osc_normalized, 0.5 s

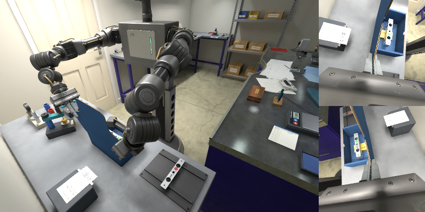R 657 -7 179, 6 64 -77, 100 -10 0, 2. L 687 314 157, -6 -59 -81, -100 10 0, 2. Base. Camera 919 635 597, -69 -45 -56, -53 85 -3

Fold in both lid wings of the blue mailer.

[-0.047, 0.007, -0.001, -0.001, 0.005, -0.234, 0.99, -0.055, 0.000, -0.009, 0.000, 0.006, 0.237, 1.00, 0.000, 0.000, 0.000]
